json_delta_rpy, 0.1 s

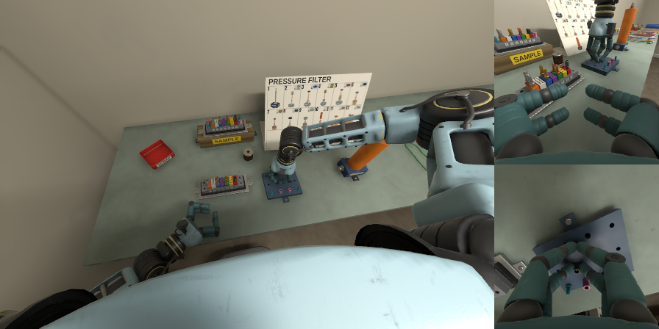R 394 -195 33, 0 0 -100, -43 -90 0, 0, tips 19 -7 131, 19 7 131, -19 11 131, -19 -11 131. L 299 63 75, 61 -76 -22, -78 -63 0, 20, tips 19 18 109, 19 -18 109, -19 -18 109, -19 18 109. Base. Head -11 58. Camera 120 -13 623, 52 -10 -85, -19 -98 0

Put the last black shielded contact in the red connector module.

{"right": {"position": {"x": 0.0, "y": -0.1, "z": 3.0}, "thumb": {"thumb_x": 0.0, "thumb_y": 3.1, "thumb_z": -1.2}, "index": {"index_x": 0.0, "index_y": -4.3, "index_z": -2.3}, "middle": {"middle_x": 0.0, "middle_y": -3.9, "middle_z": -2.2}, "ring": {"ring_x": 0.0, "ring_y": 3.2, "ring_z": -1.9}}}
